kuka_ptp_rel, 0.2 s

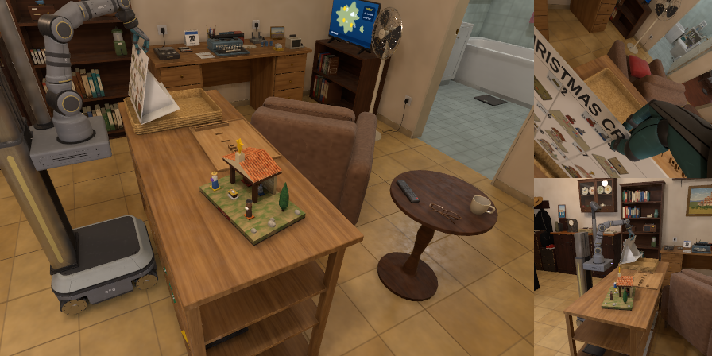R joints -25 4 11 81 -12 78 35, 401 223 333, -29 -1 -96, 96 3 -29, 0, tips 13 35 104, 17 44 105, 1 44 104. Torso joints 508. Base. Camera 207 -1450 752, 39 72 -58, 89 -45 4

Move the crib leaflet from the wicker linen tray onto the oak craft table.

PTP_REL {A1 0.70, A2 -3.80, A3 -0.80, A4 1.38, A5 0.17, A6 0.88, A7 -1.82}
GRIP(0.1)
